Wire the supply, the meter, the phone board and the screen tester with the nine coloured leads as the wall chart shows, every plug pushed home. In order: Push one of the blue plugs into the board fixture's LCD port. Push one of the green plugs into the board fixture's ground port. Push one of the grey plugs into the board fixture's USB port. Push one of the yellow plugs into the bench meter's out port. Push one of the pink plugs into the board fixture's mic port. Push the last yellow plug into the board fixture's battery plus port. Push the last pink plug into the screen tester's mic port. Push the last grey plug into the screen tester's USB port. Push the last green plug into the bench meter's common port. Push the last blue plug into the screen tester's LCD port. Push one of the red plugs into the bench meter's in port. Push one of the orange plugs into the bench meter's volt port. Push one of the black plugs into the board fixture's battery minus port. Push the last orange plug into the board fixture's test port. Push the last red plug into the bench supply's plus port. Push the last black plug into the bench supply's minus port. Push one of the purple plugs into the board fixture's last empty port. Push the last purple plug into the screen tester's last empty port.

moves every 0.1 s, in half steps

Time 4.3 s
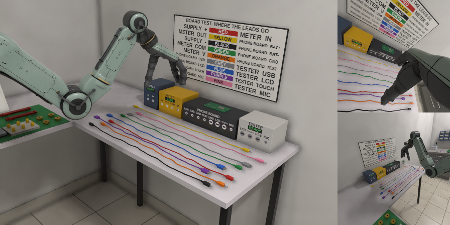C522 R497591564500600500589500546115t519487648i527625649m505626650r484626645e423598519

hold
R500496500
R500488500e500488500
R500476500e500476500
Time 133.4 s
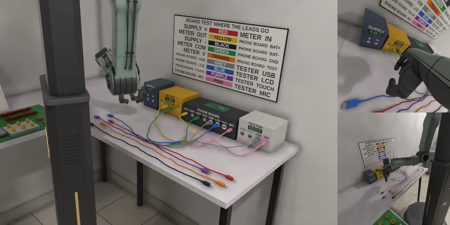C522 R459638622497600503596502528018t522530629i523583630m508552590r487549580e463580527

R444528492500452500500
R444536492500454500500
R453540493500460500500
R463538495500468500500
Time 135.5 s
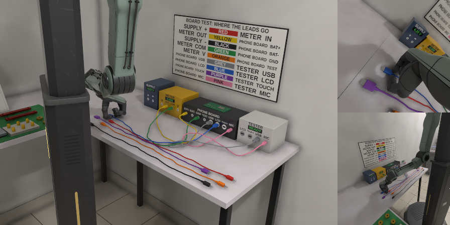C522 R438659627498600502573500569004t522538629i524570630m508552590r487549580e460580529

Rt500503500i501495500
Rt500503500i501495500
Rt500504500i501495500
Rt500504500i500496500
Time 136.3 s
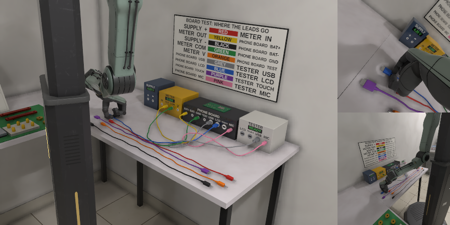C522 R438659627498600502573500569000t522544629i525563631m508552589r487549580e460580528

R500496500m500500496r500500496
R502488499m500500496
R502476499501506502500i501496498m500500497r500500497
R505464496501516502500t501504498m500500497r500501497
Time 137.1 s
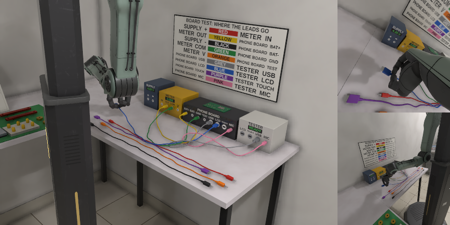C522 R448642621496600506588500547000t522544629i526562631m508552580r487550571e463581524

R599464447503536503500m500501497r500501497
R605478442504536500500
R607486441504534498500
R606492444504534500500m500501498r500501499
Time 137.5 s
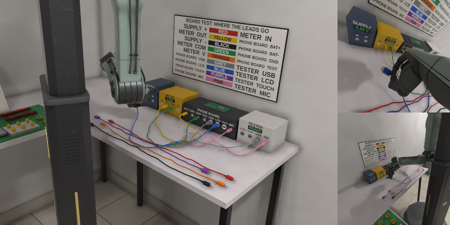C522 R471637609496599511597501522000t522544629i527562631m508553578r487551569e469581511

R607496441504536500500
R607496441504536498500
R607498441503536497500
R607500441505534496500
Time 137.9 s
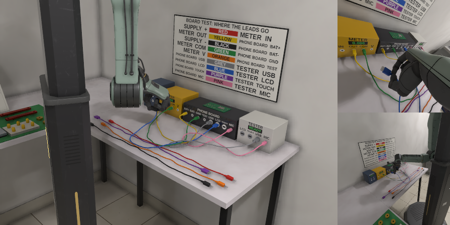C522 R495637596499599515600502496000t522544629i527562631m508554576r487552568e470581500

R606500444505534498500
R605500442505536498500
R605502442505536496500
R603504445502534495500
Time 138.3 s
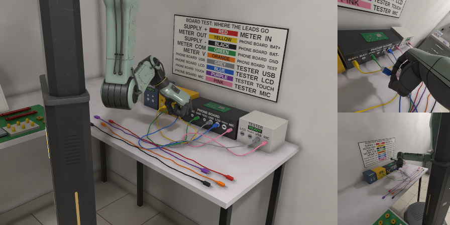C522 R518637584503598519595502470000t522544629i527562631m508554576r487552568e465580495

R603504445502534495500
R606506444504534494500
R606510444504536494500
R604514443504536494500
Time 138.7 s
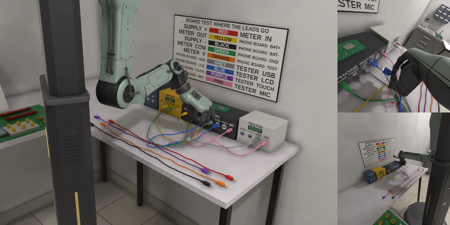C522 R541638572510597520585502447000t522544629i527562631m508554576r487552568e461580500

R597516448502532495500
R589518454502528495500
R576520459502526495500
R563520465500522496500
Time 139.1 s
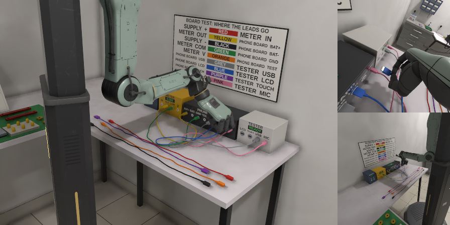C522 R560642562516597520572502431000t522544629i527562631m508554576r487552568e464581508

R553520472500518496500
R542520477500514496500
R531518482498512496500
R524514489499508498500
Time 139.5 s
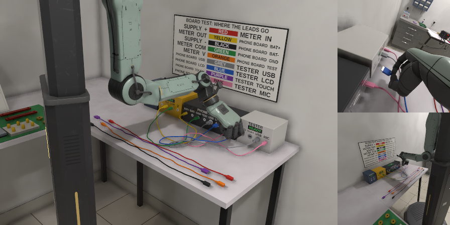C522 R568646558520596518565501424000t522544629i527562631m508554576r487552568e469581512

R516512493499506498500
R510510493
R507504497
R504502498502502499500
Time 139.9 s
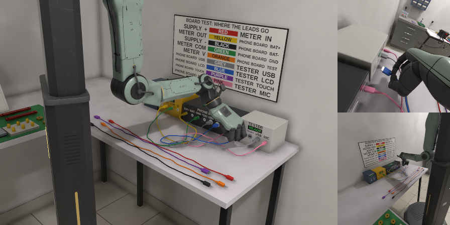C522 R571648557521596518563501422000t522544629i527562631m508554576r487552568e470581514

hold
R500500500500500500500
R500500500
hold
R500500500498500501500
R507498506490494517500
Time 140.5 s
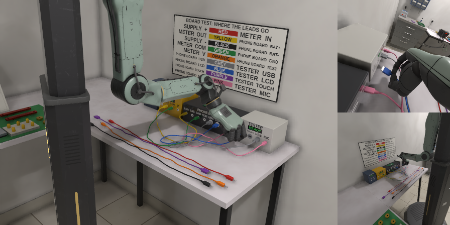C522 R570648557521596518563501422000t522544629i527562631m508554576r487552568e471581514

R515498513481488535500
R520498515476486539500
R517498514477488537500
R511498510485492524500
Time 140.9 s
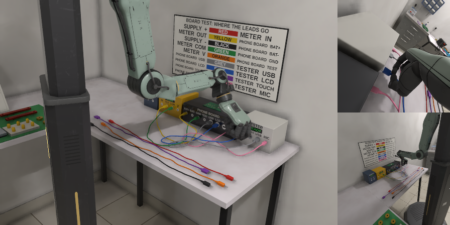C522 R573649559493600502569506428000t522544629i527562631m508554576r487552568e485579524

R508498507
R504498505
R504498505
R506498508
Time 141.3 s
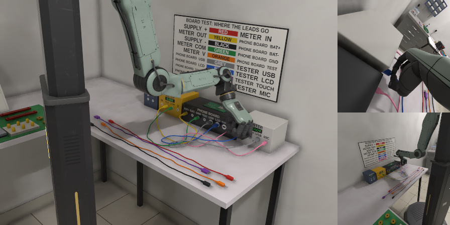C522 R573648560489599500569507428000t522544629i527562631m508554576r487552568e488579527

R509500509
R509498509
R509498511
R510498513
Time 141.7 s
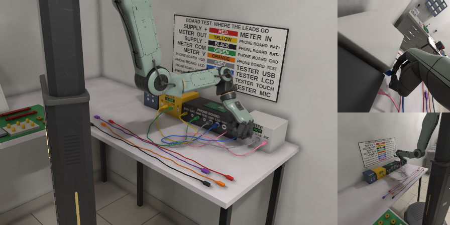C522 R574648561489599500569507428000t521545629i527562631m508554576r487552568e489578528

R511498515
R512498517
R514498518
R512498517
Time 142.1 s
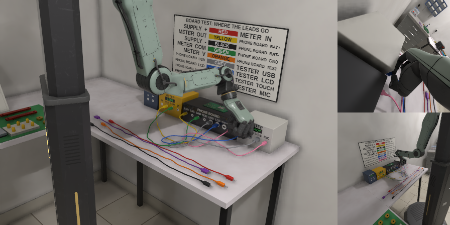C522 R575648562489599499569507428000t521545629i527562631m508554576r487552568e490578529

R513496518
hold
R514498518
hold
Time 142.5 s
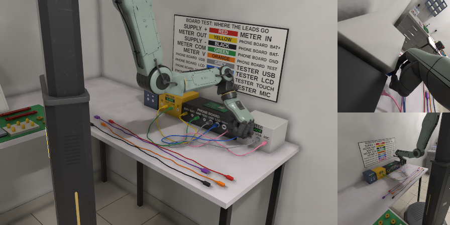C522 R575648562489599500569507428000t520545629i527562631m508554576r487552568e490578529

hold
R508498507i500492495
R502500499500500500500t503503498i500497497m500499502r500499502
R498502495t502494499i499510499m500498508r500497507
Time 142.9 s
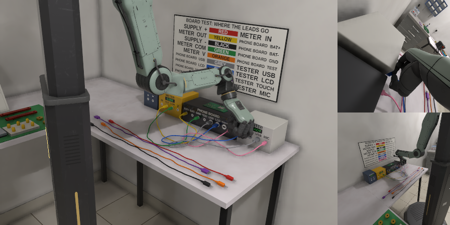C522 R575648562489599500569507428000t520544629i525562631m508554576r487552568e490578529

R494496492t502488500i498518500m500499507r500499508
R492474488500502500500t501487502i497520501m500499509r500499507
R487454482500506500500t500490502m500500507r500499506
R478448461501520497500t500496500i499504500
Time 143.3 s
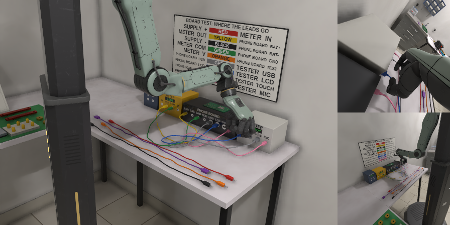C522 R573643559490599500568507427016t522532630i523582630m508552587r487549578e487579527

R470452443502536495500r500499502
R467472436503544492500
R467492436503546492500
R468502433503548492500
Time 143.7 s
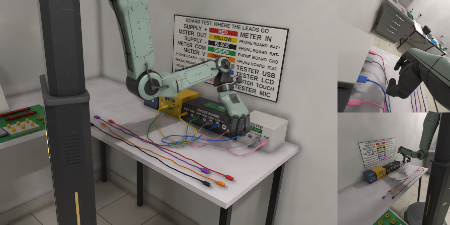C522 R567636546496600506543507410018t522530629i523582630m508552589r487548580e481580521

R467504431502548490500
R468502429501546488500
R467502427501546488500
R466506430501546488500
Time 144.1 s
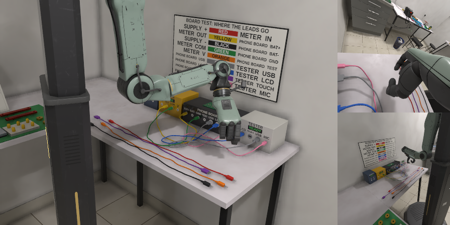C522 R560637531507599508509507401018t522530629i523582630m508552589r487548580e474581515

R468514433500546489500
R470522439496548491500
R474530446493548494500
R478534455491546500500
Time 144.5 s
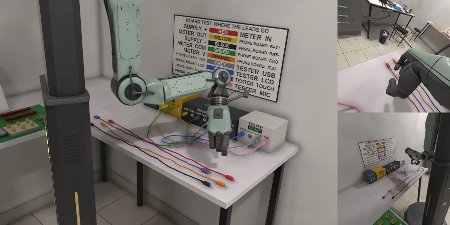C522 R554641517517599502473507404018t522530629i523582630m508552589r487548580e470581513

R480534465491544504500
R485530476492540506500
R487524482494532505500
R492520488495522504500
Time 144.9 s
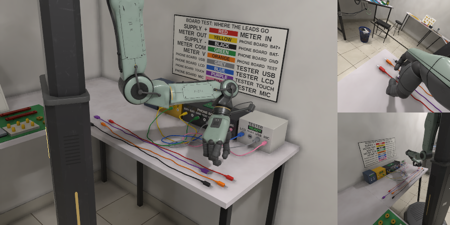C522 R550648510513599492445500416018t522530629i523582630m508552589r487548580e476581515

R493516490497514503500
R498508495499508503500
R499504498
hold
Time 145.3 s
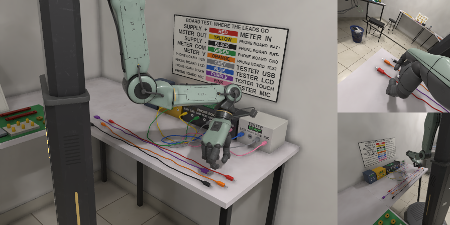C522 R549650509510599490439498420018t522530629i523582630m508552589r487548580e478581515

hold
hold
R508512490502510504500t500504500i500497500
R517526479504520505500t500505500i500495500
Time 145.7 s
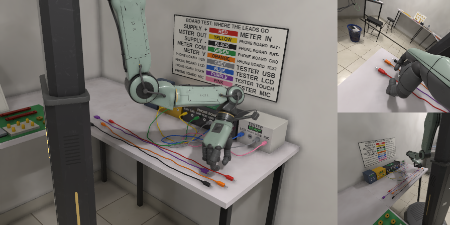C522 R550652507508599490435498424015t522532629i523581631m508552589r487548580e480581516

R521530479505524506500i501495500
R517528484503522507500i501495500
R509520491502512504500t500501500i501495500
R501514497500504500500t500502500i500495500
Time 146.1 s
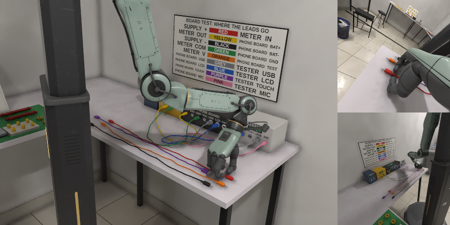C522 R553658504503600492426497432008t522536629i524574631m508552589r487548580e490579517

R498508501t500503500i500495500
Rt500503500i500495500
R500502500t500503500i501495500
Rt500503500i501495500
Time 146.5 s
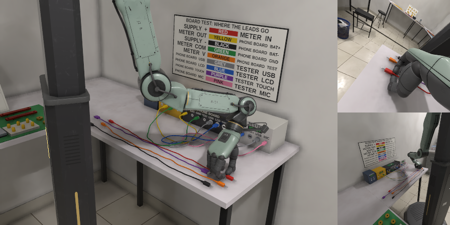C522 R553659504504600491426497433001t522539629i525568631m508552589r487548580e490579517

Rt500503500i501495500
Rt500504500i500495500
Rt500504500
Rt500499500i500499500
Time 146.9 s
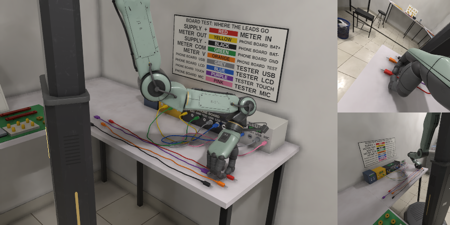C522 R553659504504600491426497433000t522543629i525564631m508552589r487548580e490579517

R500502500t501503499i501496498m500500499r500500499
Rt501506497i501494496m500500496r500500496
Rt501508497i501492496
R502496499m500500496r500500496
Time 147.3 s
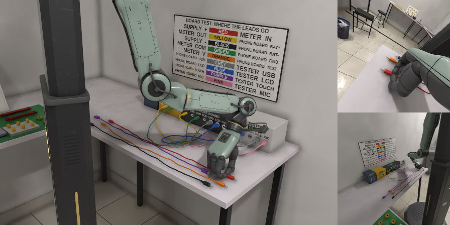C522 R553659504504600491426497432000t522543628i525562630m508552586r487548576e490579517

R502488499m500500496r500500497
R502480499499492498500i501494497m500500496r500500497
R500474500500484496500t501504499i501496498m500500496r500500497
R497468503501478493500m500501498r500501498
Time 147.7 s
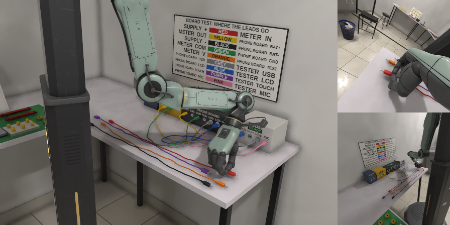C522 R553654504507599492432499427000t522543629i525562631m509552581r487548572e487580516

R493462510502472490500
R489456520502464486500
R483454532502458484500t500505498m500500501r500501501
R473456552502456486500
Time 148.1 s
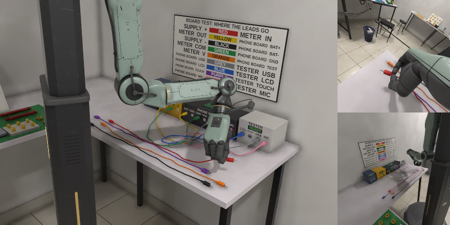C522 R551644510518598497456506411000t522543629i525562631m508553581r487550572e472581513

R462460572506458489500
R457470585505462491500
R455482590505466491500
R455490590504468494500
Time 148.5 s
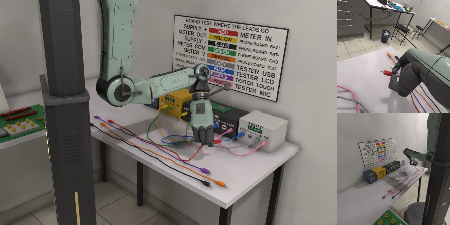C522 R541638529525597506483510402000t522543629i525562631m508553581r487550573e460581506

R454494588505470496500
R454496588505470498500
R452498589505472498500
R453498591505472498500
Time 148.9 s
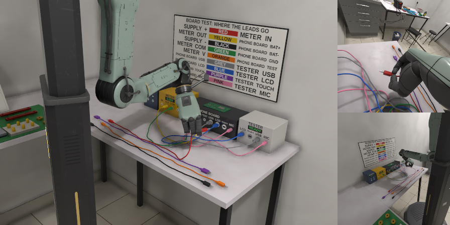C522 R531637549526596513505512401000t522543629i525562631m508553581r487550573e461581502

R450498595504470500500
R448500598504468500500
R447500601506468499500
R444500604506468499500
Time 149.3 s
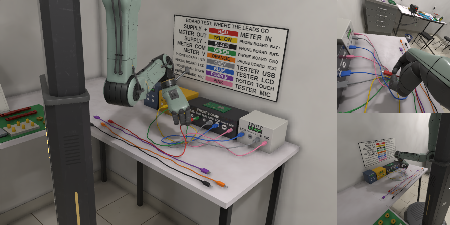C522 R520636570524595521528514405000t522543629i525562631m508553581r487550573e466581504

R443502607504470500500
R445502606502474499500
R445504606502476499500
R443506607501476502500
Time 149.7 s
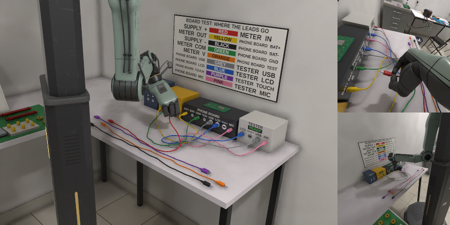C522 R507637594521594526547514413000t522543629i525562631m508553581r487550573e469581516

R442508605498480501500
R442510605496486500500
R442514605496486500500
R442516605496486500500
